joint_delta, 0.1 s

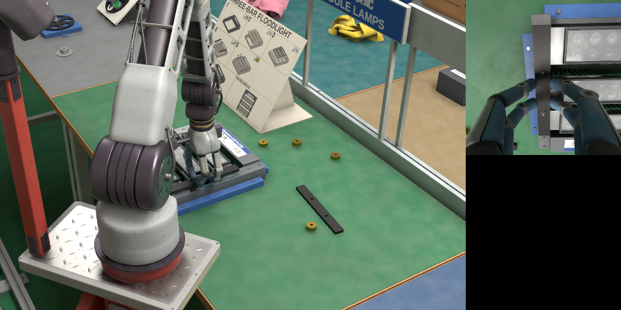R joints -9 38 128 0 13 -46, 654 65 67, 0 0 -100, 58 81 0, 19, tips 19 -18 146, 18 17 146, -18 17 146, -18 -18 146. Torso joints 488. Base. Camera -666 -590 1128, 76 33 -56, 40 -92 0

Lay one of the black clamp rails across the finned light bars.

R500506499500494500485t500510496i500485494m500485494r500516494
